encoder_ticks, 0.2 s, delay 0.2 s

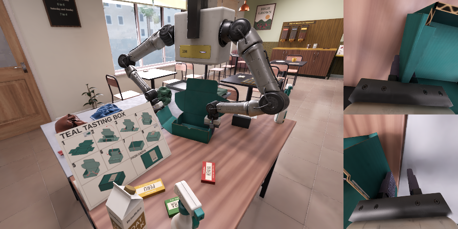R joints 43 59 -119 117 32 -27 -108, 164 -221 79, -9 44 -89, 18 -87 -45, 31. L joints 18 41 -104 118 9 -74 -70, 86 152 44, 0 -1 -100, 21 -98 1, 10. Torso joints 643. Base. Camera 940 521 613, -69 -57 -44, -63 78 -3
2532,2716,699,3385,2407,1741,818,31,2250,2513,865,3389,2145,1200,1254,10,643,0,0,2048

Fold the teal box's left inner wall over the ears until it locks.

2492,2668,751,3455,2363,1683,890,62,2250,2513,865,3389,2144,1198,1255,5,643,0,0,2048
